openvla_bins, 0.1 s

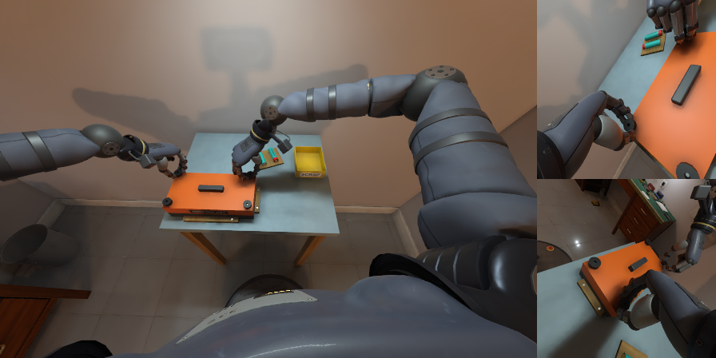R -60 -17 592, 7 55 83, -92 36 -16, 17, tips 15 31 124, 24 63 126, 6 62 125, -10 42 56, -22 42 51. L -304 -23 597, -3 63 78, -49 67 -56, 17, tips 14 -30 124, 24 -63 125, 7 -62 125, -10 -43 56, -22 -42 51. Base. Head -14 55. Camera 563, 0 -57 -82

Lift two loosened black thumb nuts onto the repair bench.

128 128 128 130 115 107 5 128 128 128 128 128 128 128 128 128 128 128 128 128 128 128 129 129 128 128 113 109 5 128 128 128 128 128 128 128 128 128 128 128 128 128 128 128 128 128 128 128 128
